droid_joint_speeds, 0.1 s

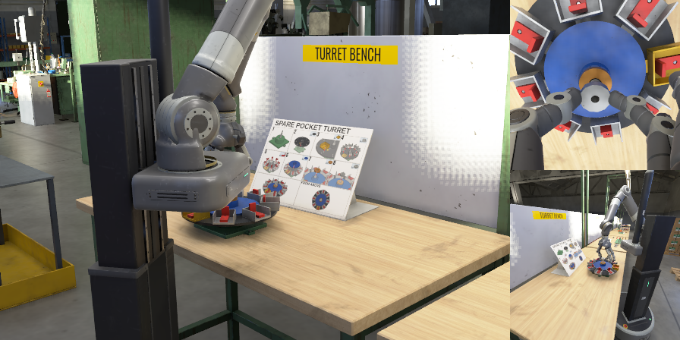R joints -43 32 59 130 -57 48 -99, 26 400 1010, 0 0 -100, -76 -65 0, 31, tips 0 -28 175, 30 97 176, 0 26 177, -30 95 176. Torso joints 862. Base. Camera 547 -1275 1450, -25 94 -23, 97 25 -3

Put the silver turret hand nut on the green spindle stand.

[-0.06, 0.05, -0.08, 0.00, -0.07, -0.05, 0.07, 0.90, 0.000, 0.000, 0.000, 0.000, 0.000, 0.000, 0.000, 0.000, 0.000, 0.000, 0.000, 0.000, 0.000, 0.000, 0.000, 0.00]
